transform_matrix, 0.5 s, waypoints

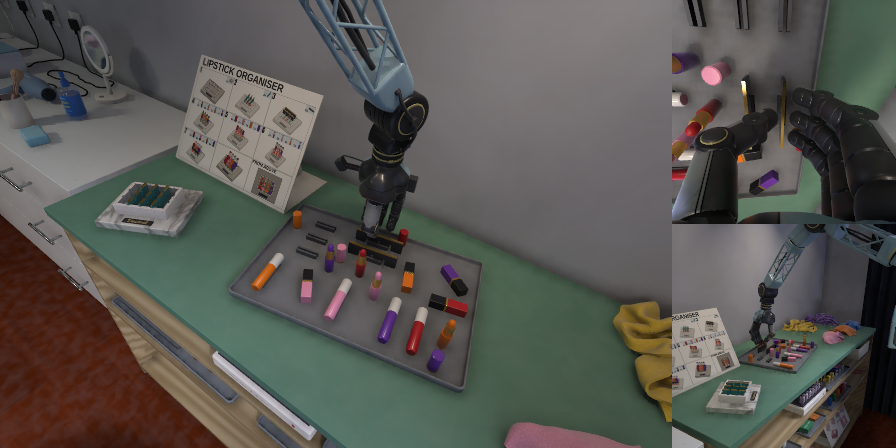R 824 -261 70, 10 1 -100, 99 6 10, 13, tips 0 -19 176, 30 17 178, 0 17 179, -30 17 179. Camera 224 -422 581, 70 30 -65, 45 -89 8
matrix: -0.056 0.994 0.096 0.824 0.998 0.056 0.008 -0.261 0.003 0.096 -0.995 0.070; gripper: 0.013; thumb: 0.000 -0.019 0.176; index: 0.030 0.017 0.178; middle: 0.000 0.017 0.179; ring: -0.030 0.017 0.179

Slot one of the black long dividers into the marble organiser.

matrix: -0.054 0.993 0.101 0.826 0.999 0.054 0.006 -0.260 0.000 0.101 -0.995 0.044
